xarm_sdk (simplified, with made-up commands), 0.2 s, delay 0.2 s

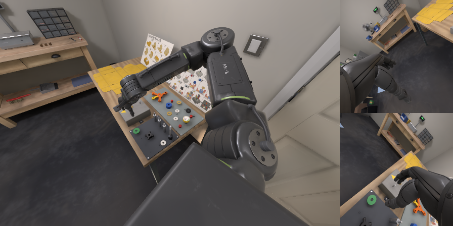R 501 -199 188, 0 0 -100, 100 0 0, 53, tips 13 7 105, 20 72 105, 5 73 105, -9 34 56, -18 33 50. L 501 202 342, 0 0 -100, -100 0 0, 81, tips 13 10 103, 18 -89 104, 3 -90 105, -11 -90 102, -24 -88 86. Base. Head -48 49. Camera 106 -58 593, 44 -49 -75, -74 -67 0
right.set_servo_cartesian([500.6, -198.5, 188.3, -179.8, 0.1, 90.0])
right.set_gripper_position(558)
right.move_thumb(12.9, 6.8, 104.6)
right.move_index(19.6, 72.2, 105.3)
right.move_middle(5.4, 72.5, 105.3)
right.move_ring(-8.6, 33.9, 55.5)
right.move_little(-18.1, 32.7, 50.1)
left.set_servo_cartesian([501.4, 202.0, 341.8, 179.9, 0.0, -89.9])
left.set_gripper_position(850)
left.move_thumb(12.6, 10.3, 103.3)
left.move_index(17.7, -89.0, 104.3)
left.move_middle(3.3, -89.5, 105.2)
left.move_ring(-10.5, -90.1, 102.1)
left.move_little(-23.7, -87.9, 85.7)
base.move(0.0, 0.0, 0.0)
head.move(-48.0, 48.5)

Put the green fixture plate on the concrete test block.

right.set_servo_cartesian([500.5, -199.4, 113.1, -179.9, 0.0, 90.0])
right.set_gripper_position(563)
right.move_thumb(12.9, 6.5, 104.6)
right.move_index(20.1, 72.2, 105.3)
right.move_middle(5.4, 72.3, 105.3)
right.move_ring(-8.6, 34.0, 55.4)
right.move_little(-17.7, 32.8, 50.5)
left.set_servo_cartesian([501.5, 201.9, 341.7, 179.9, -0.1, -89.9])
base.move(0.0, -0.2, 0.0)
